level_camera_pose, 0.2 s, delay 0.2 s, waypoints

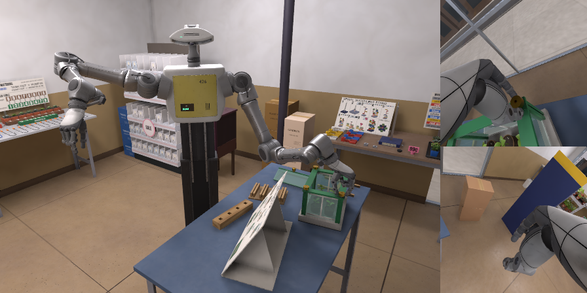R -547 411 1049, 0 100 0, -12 0 -99, 21, tips 14 24 134, 17 77 136, 7 47 80, -11 43 71. L 511 666 1109, 1 100 1, -95 0 31, 11, tips 15 -30 134, 16 -69 136, 7 -47 80, -11 -43 72. Base. Camera 851, -1 37 93, 100 2 0
R363603512500600500488500401021t500500500i500500500m500500500r500500500 L628667527501600501405500531011t500500500i500500500m500500500r500500500 B500500500

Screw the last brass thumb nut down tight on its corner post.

R363603512500600500486500401021i500501500 L628667527500600501429500570000t502482495i503518494m500500496r500500497 B500500499
